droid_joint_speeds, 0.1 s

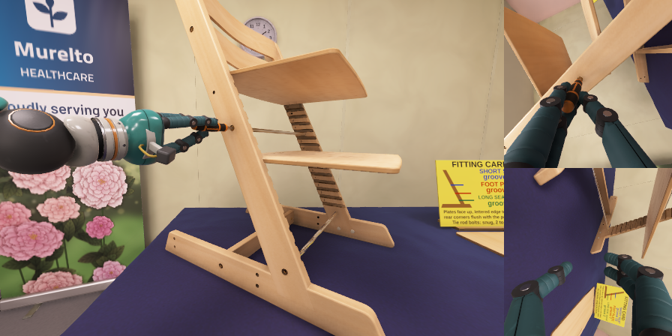R joints 1 91 -14 119 35 -17 51, 484 -388 222, 83 25 -49, 47 15 87, 46, tips 0 -32 145, 12 31 147, -12 32 146. L joints 84 73 -92 112 135 36 -65, 608 154 375, 86 -51 5, 24 31 -92, 1, tips 0 -8 149, 12 -35 158, -12 -16 156. Torso joints 485. Base. Head 5 7. Camera 199 9 364, 99 9 -13, 9 -100 0

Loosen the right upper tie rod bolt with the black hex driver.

[-0.01, 0.00, 0.01, 0.00, 0.00, 0.00, 0.00, 0.63, 0.000, 0.000, 0.000, 0.000, 0.000, 0.000, 0.000, 0.000, 0.000, -0.09, -0.01, 0.10, 0.01, 0.04, -0.01, 0.27, 1.00, 0.000, 0.000, 0.000, 0.000, 0.019, -0.010, 0.000, 0.021, -0.003, 0.000, 0.000, 0.000, 0.00, 0.00, 0.00]
